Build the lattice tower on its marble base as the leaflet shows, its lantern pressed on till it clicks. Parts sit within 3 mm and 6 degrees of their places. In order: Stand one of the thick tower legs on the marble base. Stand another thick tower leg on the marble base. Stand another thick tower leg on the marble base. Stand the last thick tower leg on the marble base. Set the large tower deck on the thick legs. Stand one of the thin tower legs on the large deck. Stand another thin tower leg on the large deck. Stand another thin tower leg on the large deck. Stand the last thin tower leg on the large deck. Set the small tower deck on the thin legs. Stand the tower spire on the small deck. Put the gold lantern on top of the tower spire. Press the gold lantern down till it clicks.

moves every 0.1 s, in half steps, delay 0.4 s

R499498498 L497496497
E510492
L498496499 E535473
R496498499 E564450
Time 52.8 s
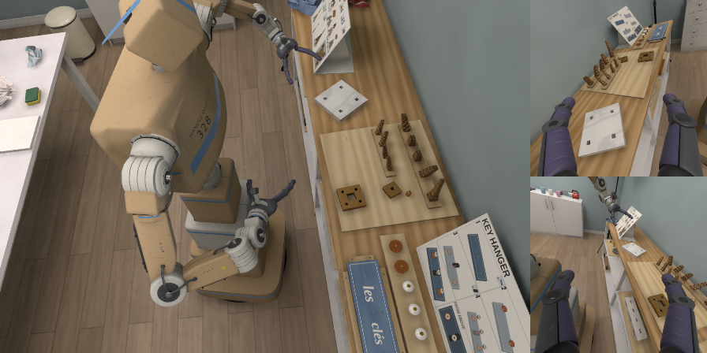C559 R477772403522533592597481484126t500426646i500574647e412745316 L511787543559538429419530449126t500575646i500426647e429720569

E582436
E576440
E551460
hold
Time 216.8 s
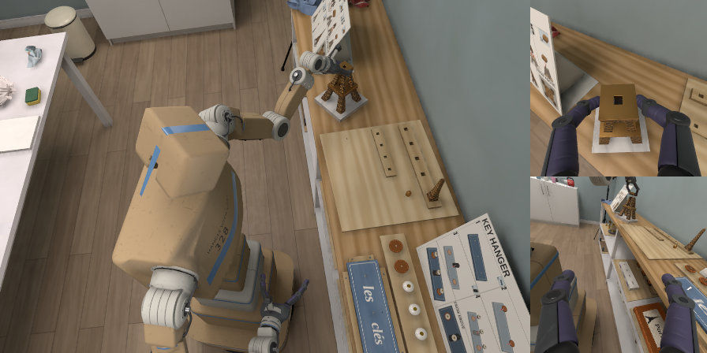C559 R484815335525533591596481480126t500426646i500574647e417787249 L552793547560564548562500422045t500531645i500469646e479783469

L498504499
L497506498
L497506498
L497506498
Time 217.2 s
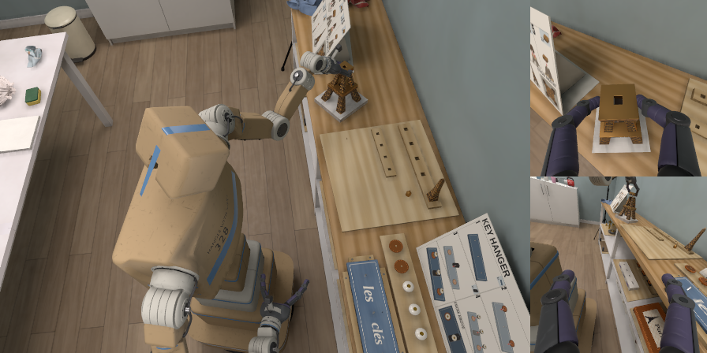C559 R484815335525533591596481480126t500426646i500574647e417787249 L552793547560564549563501422045t500531645i500469646e479783469

L498506499
L498504499
hold
hold
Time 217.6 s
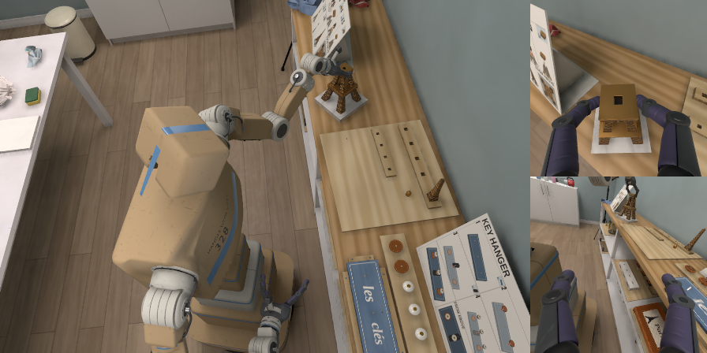C559 R484815335525533591596481480126t500426646i500574647e417787249 L552795547560564549563501422045t500531645i500469646e478784469

L498498499t500479494i500532489
L498496499t500493499i500511498
Lt500501500i500499500
Lt500503500i500497500
Lt500505500i500496500
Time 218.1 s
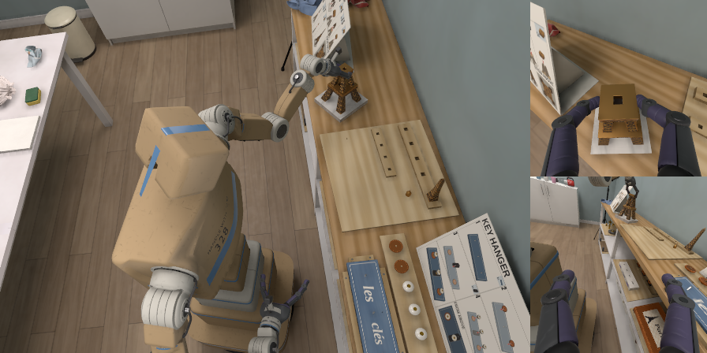C559 R484815335525533591596481480126t500426646i500574647e417787249 L552796547560564549563501422045t500531645i500469646e478784469

Lt500512500i500489500
Lt500510500
L495492496i500493500
L489480492i500498500
L482466487
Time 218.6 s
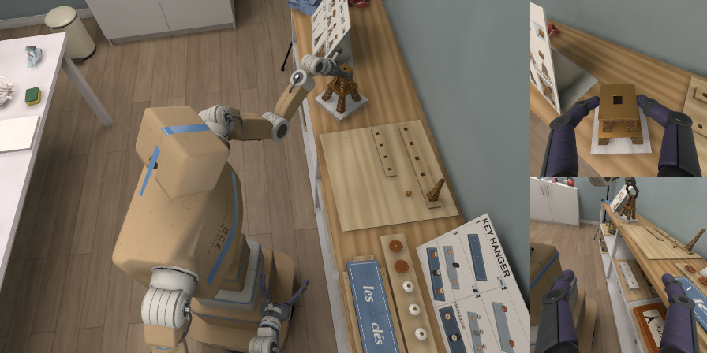C559 R484815335525533591596481480126t500426646i500574647e417787249 L552796547560564548563501422054t500535646i500465646e479784469

L476450482
L473442480
L479440484
L489446492
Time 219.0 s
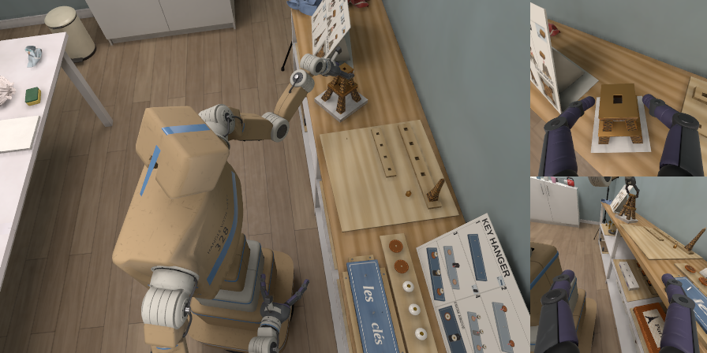C559 R484815335525533591596481480126t500426646i500574647e417787249 L551794546560564549563501422071t500544646i500457646e478784468

L495466496
hold
hold
hold
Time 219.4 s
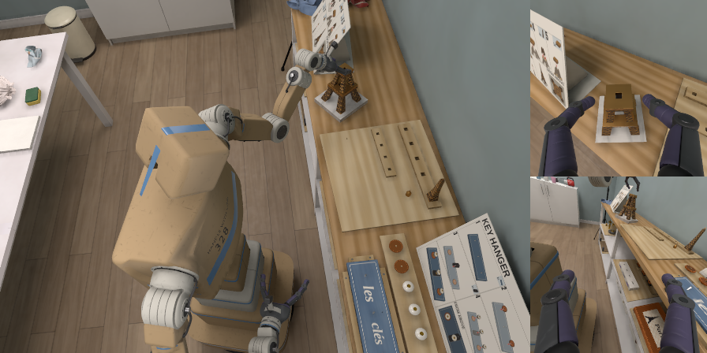C559 R484815335525533591596481480126t500426646i500574647e417787249 L547783543560564549563501422071t500544646i500457646e479783469

L507500470501502498500t500488500i500512500
L515506439501506498500
L525512414501510498500t500488500i500512500
L527514403501512498500t500490500i500511500
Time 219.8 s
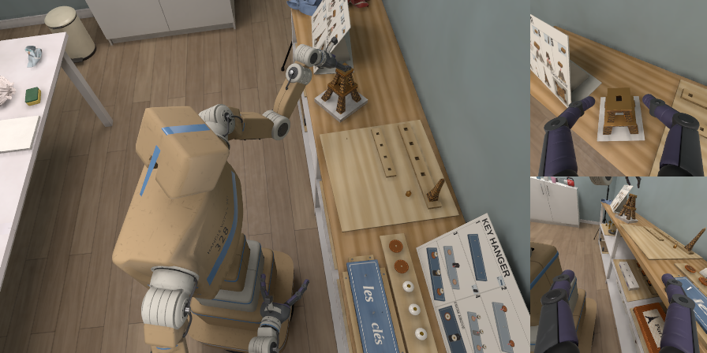C559 R484815335525533591596481480126t500426646i500574647e417787249 L547780542560564549563501422071t500544646i500457646e480782470

L529516397502514497500t500494499i500510498
L529516397502514497500t500497500i500504500
L531516396501514498500t500494499i500510498
L529516397501514498500t500485496i500521493
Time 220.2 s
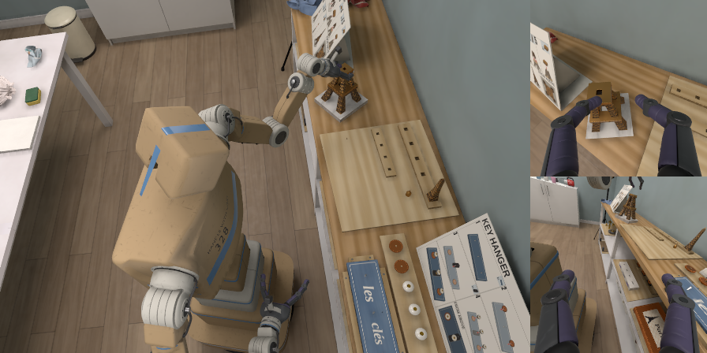C559 R484815335525533591596481480126t500426646i500574647e417787249 L552783526563563546558501419044t500530646i500470647e477788463

L529516394500514497500t500497500i500505499
L529514397500512497500t500504502i500493503
L531514396500514497500
L531516398501514498500i500492502
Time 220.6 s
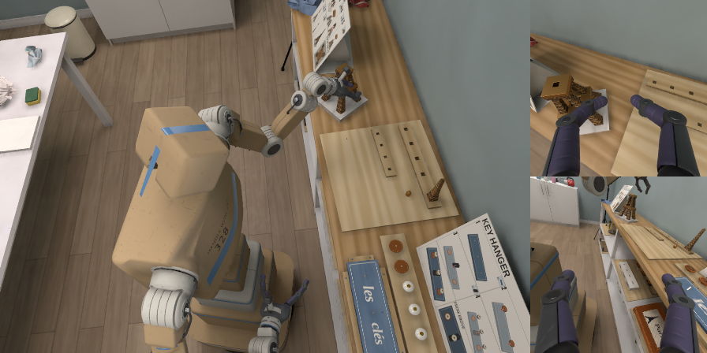C559 R484815335525533591596481480126t500426646i500574647e417787249 L559787504568561540550502413022t500521644i500482644e471794459

L531514398501514498500
L529516397500514497500
L531514396500514497500
L530514393500514497500
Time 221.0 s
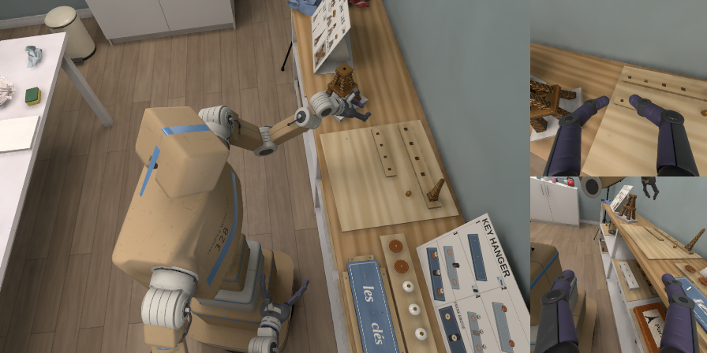C559 R484815335525533591596481480126t500426646i500574647e417787249 L566791482572560534542502409031t500524646i500477647e468794461

L529514397500514497500e531482496
L529514397500514497500e535482484
L529514397501514498500e539486472
L531514396501516498500e538490459
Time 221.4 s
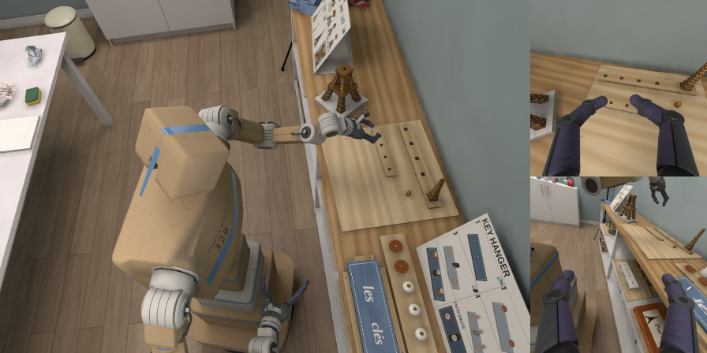C559 R484815335525533591596481480126t500426646i500574647e417787249 L573795460576559528534502406032t500525646i500476646e472791464

L532514394500516497500e537490450
L529514397500514497500e532492444
L523512412500512497500
L519508427501510498500
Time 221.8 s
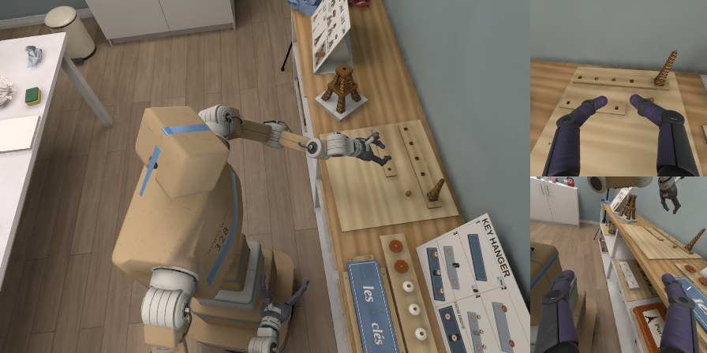C559 R484815335525533591596481480126t500426646i500574647e417787249 L580799438579557521524503403033t500525646i500476646e481787460

L510502460
hold
L497498500498502499500
hold
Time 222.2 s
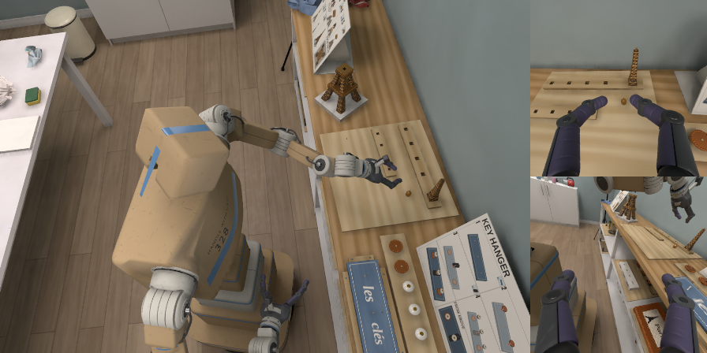C559 R484815335525533591596481480126t500426646i500574647e417787249 L586802419581556515516503401033t500525646i500476646e487785450

hold
hold
hold
L498496503
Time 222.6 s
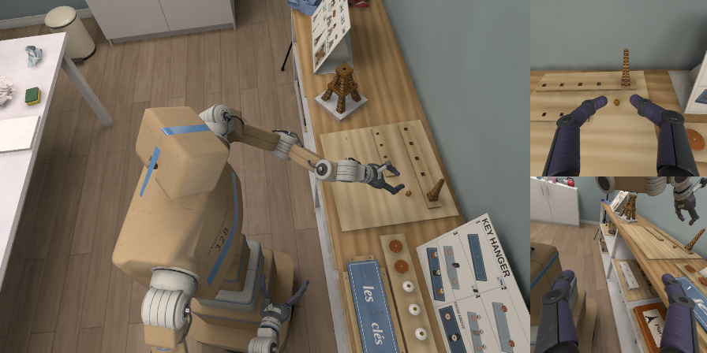C559 R484815335525533591596481480126t500426646i500574647e416787249 L587802417582556514515503401033t500525646i500476646e487785449

L499498504
L499498504
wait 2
B502500500
B510501500
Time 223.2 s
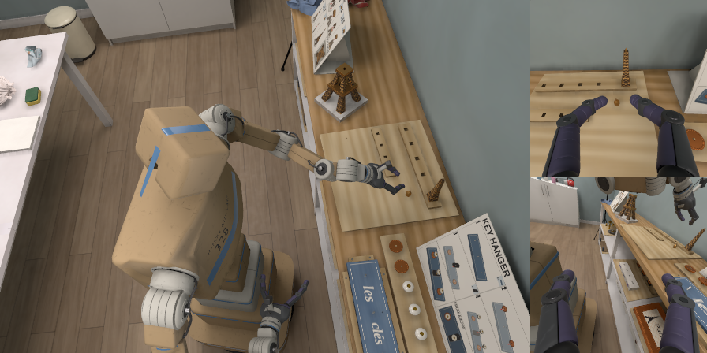C559 R484815335525533591596481480126t500426646i500574647e417787249 L587803418582556514515503401033t500525646i500476646e487785449

B521502500
B530503500
B536503500
B538503500
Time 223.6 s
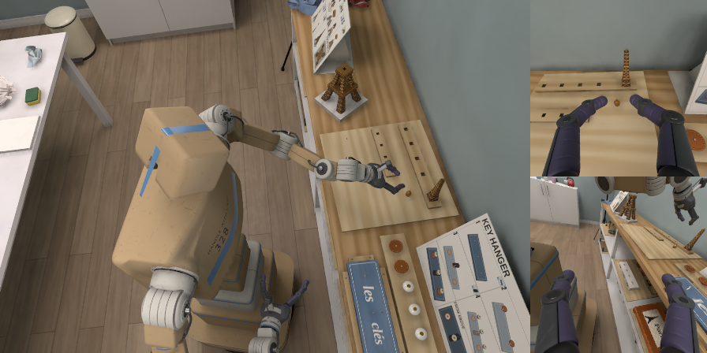C559 R485815335525533591596481480126t500426646i500574647e418787249 L588802418582555514515502401033t500525646i500476646e489785449

B536503500
B529503500
B522502500
B511501500
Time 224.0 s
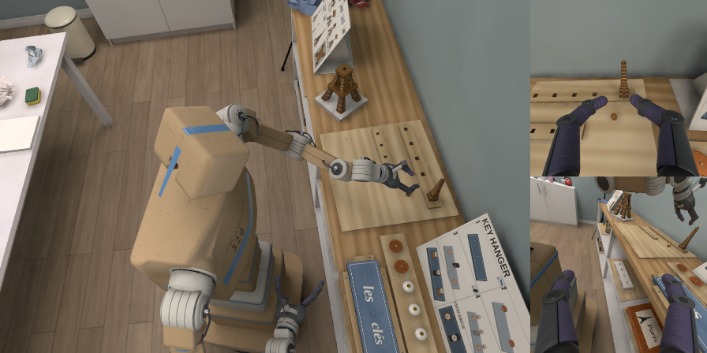C559 R501815334525533591596481480126t500426646i500574647e433787248 L603803417582556514515502401033t500525646i500476646e503785447

hold
hold
hold
hold
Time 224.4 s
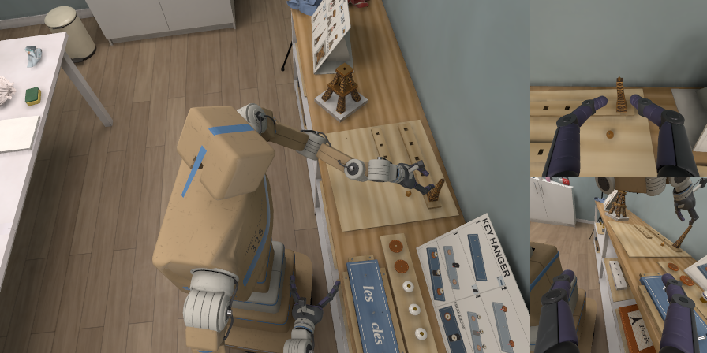C559 R510816333525533591596481480126t500426646i500574647e441787248 L612803416582556514515502401033t500525646i500476646e512785448

L509526502
L516550505500502500500
L525566506
L535568506
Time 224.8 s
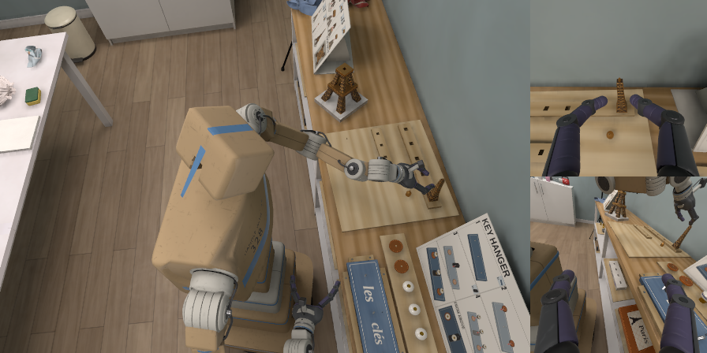C559 R509815333525533591596481480126t500426646i500574647e442787248 L612802416582556514515503401033t500525646i500476646e512785447

R497498500 L536562505498502499500
L534552505
L524536505
L516524505
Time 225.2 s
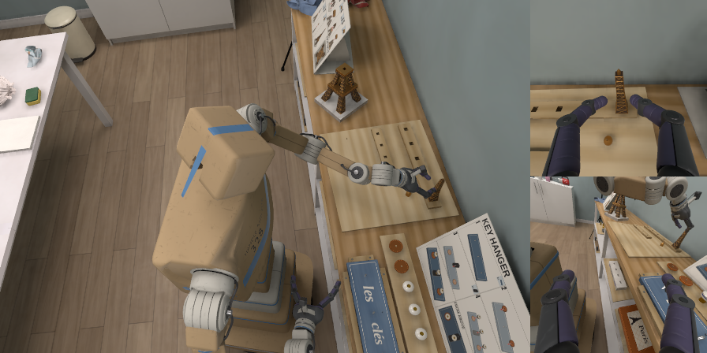C559 R509815333525533591596481480126t500426646i500574647e442787248 L618815417582556514514503401033t500525646i500476646e511786442

L508510503
hold
hold
hold
